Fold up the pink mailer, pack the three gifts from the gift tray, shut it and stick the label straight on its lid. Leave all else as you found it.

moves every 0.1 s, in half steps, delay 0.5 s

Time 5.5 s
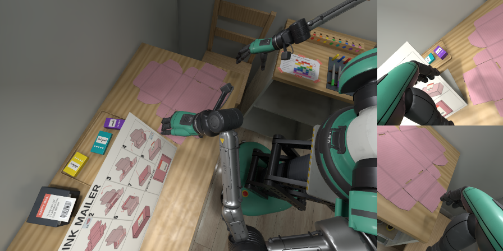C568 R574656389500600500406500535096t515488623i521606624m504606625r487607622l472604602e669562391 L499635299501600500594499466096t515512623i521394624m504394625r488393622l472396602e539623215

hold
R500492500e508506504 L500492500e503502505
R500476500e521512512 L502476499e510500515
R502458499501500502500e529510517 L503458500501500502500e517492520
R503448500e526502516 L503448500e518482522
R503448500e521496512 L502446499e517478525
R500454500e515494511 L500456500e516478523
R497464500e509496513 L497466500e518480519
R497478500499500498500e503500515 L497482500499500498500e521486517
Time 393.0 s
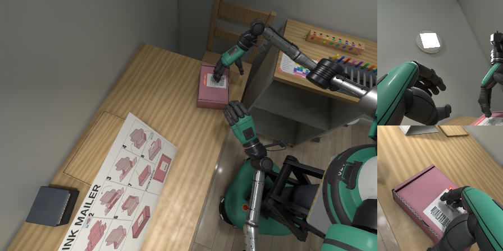C568 R554666378518596480404513476096t515488623i521606624m503608625r487607622l472604602e638637361 L546643324469537588534590474026t515474624i521433626m504432625r487432621l472430610e554661193

Rr500500499
Rr501500499
hold
Rm501500501
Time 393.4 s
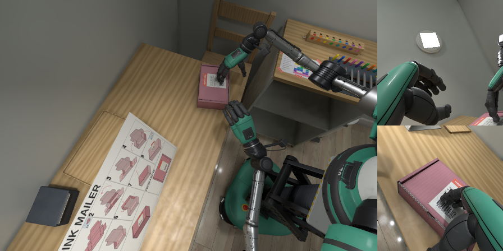C568 R556669378519596480404513476096t515488623i521606624m503607625r487607622l472604602e643639361 L546643324469537588534590474026t515474624i521433626m504432625r487432621l472430610e554661193

R500502500
R500510500
R502518499
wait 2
R499514498
Rm499500501
hold
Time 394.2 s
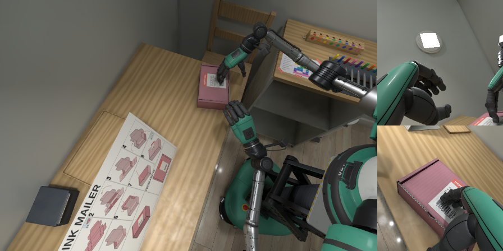C568 R556670378518596480404513476096t515488623i521606624m505606625r488607621l472604602e642639361 L546643324469537588534590474026t515474624i521433626m504432625r487432621l472430610e554661193

hold
Rm498502501
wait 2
R502516499
R504512499m498503500
R510492498
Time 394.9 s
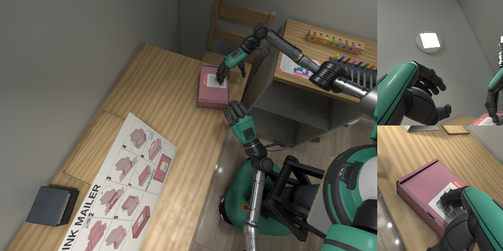C568 R556670378516597480403511476096t515488623i521606624m504605625r488607621l472604602e643640361 L546643324469537588534590474026t515474624i521433626m504432625r487432621l472430610e554661193

R516474498
R531474497499498498500m501500500
R543492495m501499500
R532514495
R512522498m501499500
R500516500
R498506501
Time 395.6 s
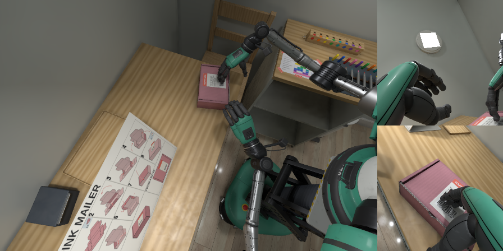C568 R558668378518596480404513476096t515488623i521606624m502608625r488607621l472604602e644639361 L546643324469537588534590474026t515474624i521433626m504432625r487432621l472430610e554661193

R500500500
hold
hold
hold
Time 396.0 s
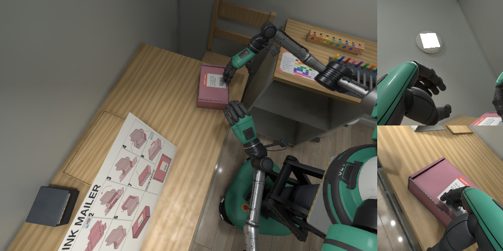C568 R564669377518596480404513475096t515488623i521606624m504607625r488607621l472604602e650641362 L546643324469537588534590474026t515474624i521433626m504432625r487432621l472430610e554661193

hold
hold
R500502500
R500510500
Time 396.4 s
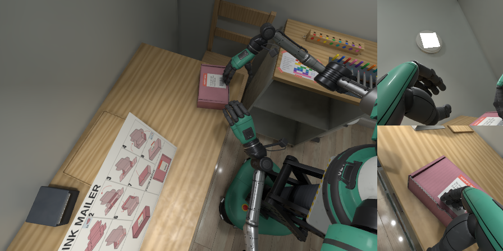C568 R564670377518596480404513475096t515488623i521606624m504607625r488607621l472604602e650641362 L546643324469537588534590474026t515474624i521433626m504432625r487432621l472430610e554661193

R500516500
R502518499m499500500
hold
Rr499500501
hold
Rm498500501
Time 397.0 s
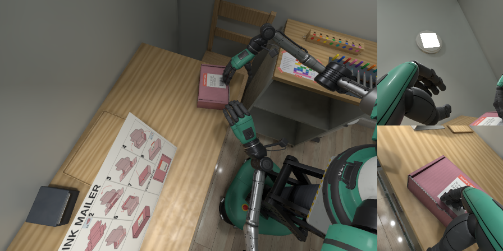C568 R563670377517596480404512475096t515488623i521606624m505606625r488607621l472604602e650641362 L546643324469537588534590474026t515474624i521433626m504432625r487432621l472430610e554661193

Rr499499500
hold
R500516500m498501501
Rm497501501
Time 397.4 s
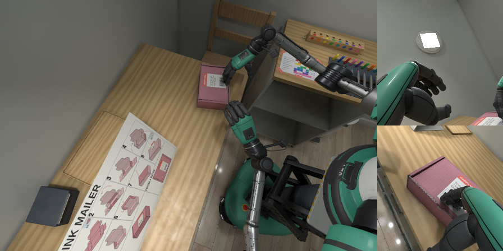C568 R564670377515597480404510475096t515488623i521606624m505606625r488607621l472604602e651642361 L546643324469537588534590474026t515474624i521433626m504432625r487432621l472430610e554661193

R502514499
hold
hold
Rm498502501
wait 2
Rm497502501
hold
R500514500
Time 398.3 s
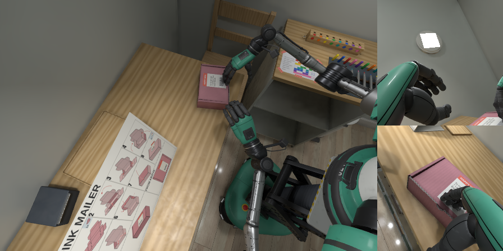C568 R563670377515597480404510475096t515488623i521606624m504606625r487606621l472604602e651642361 L546643324469537588534590474026t515474624i521433626m504432625r487432621l472430610e554661193

Rm497503500
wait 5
R502480499m498504500 L505492492t500505500i500494500m500495500r500495500l500495500
R503446503 L510482481t500511500i500489500m500489500r500489500l500489500
R512416521m501500500 L514476475t500516500i500484500m500485500r500486501l501488500
R523406540m502498500 L516476473t500518500i500483499m500483500r500484501l500483499
R532410557m502497500 L518476474t500518500i500482499m500483500r500482500l500484497
R534420564 L517476477t500518500i500482500m500482500r500483499l500484495
R532438557 L515476477t500517498i500484499m501482500r500483499
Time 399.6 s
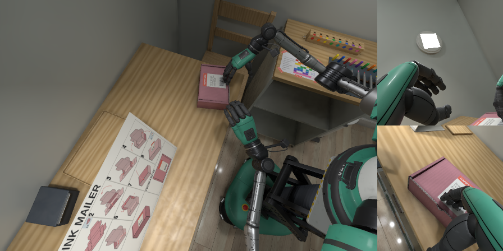C568 R564667377517596479404511475096t515488623i521606624m502609625r487606621l472604602e651642362 L547642323469537588534590474031t515476624i521430626m504430625r487430621l472428610e554661193

R523454540 L513478478i500490499r500490500l500492496
R512474521 L510486486r500493500l499493496
Lr500497500
Lt500501500
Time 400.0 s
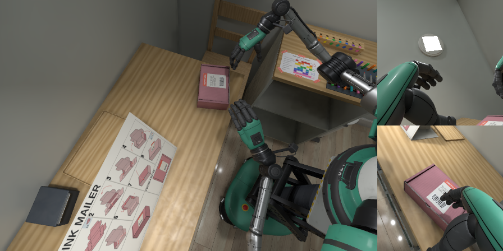C568 R569649386518596479404512475096t515488623i521606624m504607625r487606621l472604602e648633365 L551636317469537588534590474074t515498625i521408625m503409625r487409622l472407608e553659189

L500502500
hold
Li500498499
hold
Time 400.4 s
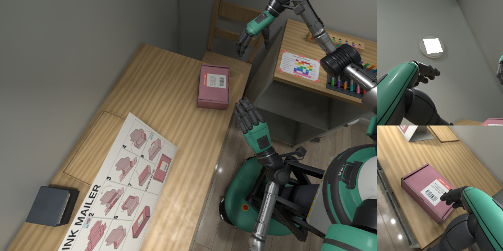C568 R573640394518596479404512476096t515488623i521606624m504606625r487606621l472604602e647626368 L553633314469537588534590474096t515511623i521396625m504394625r487394622l473399604e552657186

hold
hold
hold
hold
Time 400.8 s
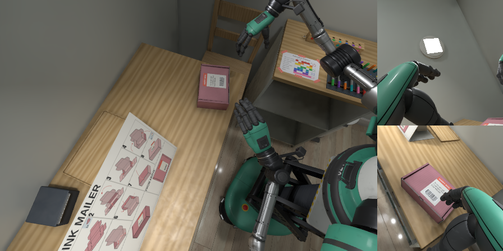C568 R573640394518596479404513476096t515488623i521606624m504606625r487606621l472604602e647626368 L553633314469537588534590474096t515512623i521396625m504394625r487394622l473399604e552657186

hold
hold
hold
hold
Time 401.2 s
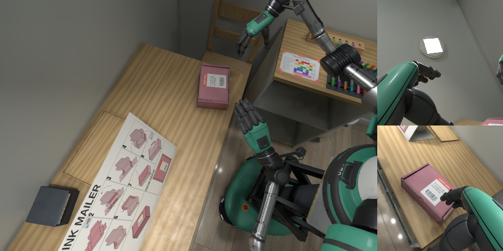C568 R573640394518596479404513476096t515488623i521606624m504606625r487606621l472604602e647626368 L553633314469537588534590474096t515512623i521398625m504394625r487394622l472399604e552657186

hold
hold
hold
hold
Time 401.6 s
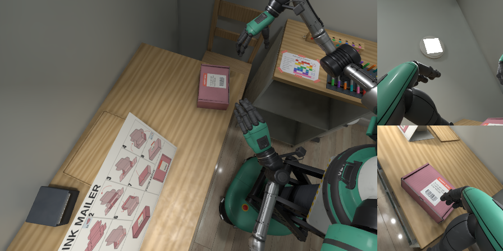C568 R573640394518596479404513476096t515488623i521606624m504606625r487606621l472604602e647626368 L553633314469537588534590474096t515512623i521398625m504394625r487394622l472399604e552657186

hold
hold
hold
hold
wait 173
done
